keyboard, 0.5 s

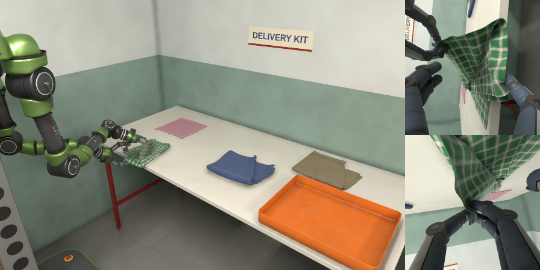R -348 781 1577, 44 56 71, -82 -8 57, 0, tips 0 -4 145, 12 5 146, -12 3 147. L -448 851 1556, 90 16 39, -12 98 -13, 100, tips 0 59 145, 12 -57 147, -12 -58 147. Base. Camera 1704, -1 43 90, 100 2 0

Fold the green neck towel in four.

L> f6 x18 thumb 0 -9 0 index 0 10 0 middle 0 9 0
